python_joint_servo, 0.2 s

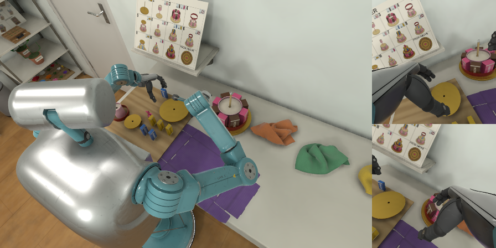R joints 54 31 -40 127 39 -101 70, 470 -102 254, 0 32 -95, 100 -7 -2, 80, tips 15 -1 124, 21 94 125, 4 94 125. L joints 51 29 -37 128 36 -103 68, 469 111 254, 1 -31 -95, -100 -9 2, 80, tips 15 1 124, 21 -94 125, 4 -95 125. Torso joints 319. Base. Camera -9 -427 990, 43 37 -83, 51 -85 -12
right.servo_j([0.938, 0.535, -0.700, 2.220, 0.676, -1.757, 1.222])
right.gripper.move(0.080)
right.move_thumb(0.015, -0.001, 0.124)
right.move_index(0.021, 0.094, 0.125)
right.move_middle(0.004, 0.094, 0.125)
left.servo_j([0.891, 0.506, -0.643, 2.237, 0.632, -1.804, 1.186])
left.gripper.move(0.080)
left.move_thumb(0.015, 0.001, 0.124)
left.move_index(0.021, -0.094, 0.125)
left.move_middle(0.004, -0.095, 0.125)
torso.move(0.319)
base.move(0.000, 0.000, 0.000)

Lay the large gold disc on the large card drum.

right.servo_j([0.933, 0.542, -0.694, 2.222, 0.679, -1.751, 1.220])
left.servo_j([0.896, 0.499, -0.650, 2.234, 0.627, -1.809, 1.188])
left.move_thumb(0.015, 0.000, 0.124)
left.move_index(0.021, -0.095, 0.125)
left.move_middle(0.004, -0.094, 0.125)
base.move(-0.009, 0.038, 0.084)
